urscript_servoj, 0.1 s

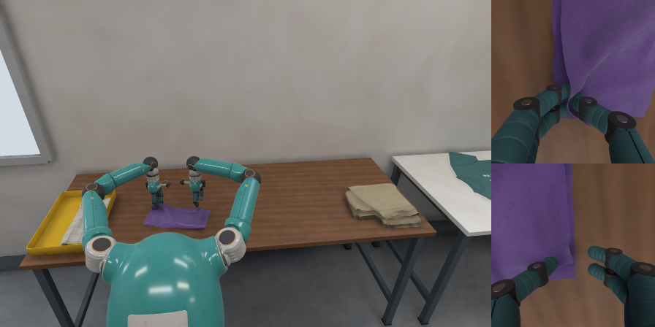R joints 134 55 -85 90 104 -88 75, 562 -87 859, 4 -1 -100, 98 -18 4, 35, tips 0 -27 145, 12 25 147, -12 25 147. L joints 126 53 -81 75 -72 95 -140, 583 123 832, -16 -4 -99, -97 17 15, 0, tips 0 3 145, 12 -4 148, -12 -4 146. Torso joints 294. Base. Camera -756 -212 1877, 85 -8 -52, -9 -100 0
servoj([2.3412, 0.9527, -1.4894, 1.5710, 1.8145, -1.5399, 1.3036]) # right
rq_move(185) # right
set_thumb([0.000, -0.027, 0.145]) # right
set_index([0.012, 0.025, 0.147]) # right
set_middle([-0.012, 0.025, 0.147]) # right
servoj([2.2030, 0.9239, -1.4108, 1.3043, -1.2509, 1.6571, -2.4380]) # left
rq_move(255) # left
set_thumb([0.000, 0.003, 0.145]) # left
set_index([0.012, -0.004, 0.148]) # left
set_middle([-0.012, -0.004, 0.146]) # left
set_torso([0.294])
set_base([0.000, 0.000, 0.0000])

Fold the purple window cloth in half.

servoj([2.3188, 0.9450, -1.4946, 1.5822, 1.7922, -1.5146, 1.3167]) # right
servoj([2.2028, 0.9238, -1.4108, 1.3035, -1.2507, 1.6573, -2.4387]) # left
set_thumb([0.000, -0.023, 0.129]) # left
set_index([0.012, 0.019, 0.134]) # left
set_middle([-0.012, 0.015, 0.135]) # left
set_base([0.000, 0.000, 0.0002])
